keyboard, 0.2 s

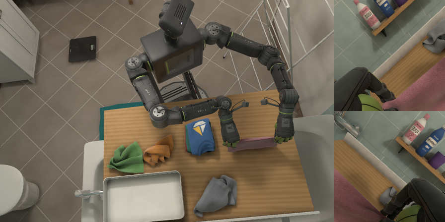R 186 1266 332, 7 96 -27, 22 -28 -94, 3, tips 17 35 125, 22 52 126, 5 53 127, -13 47 122, -28 49 109. L 392 1266 345, -3 96 -27, 12 28 95, 1, tips 15 -36 125, 21 -53 126, 8 -52 126, -12 -47 122, -28 -49 109. Base. Camera 2248, -10 92 38, 99 11 0

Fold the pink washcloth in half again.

R> f8 w2 k2 l1 x3 L> a1 f8 w4 k2 j1 x1
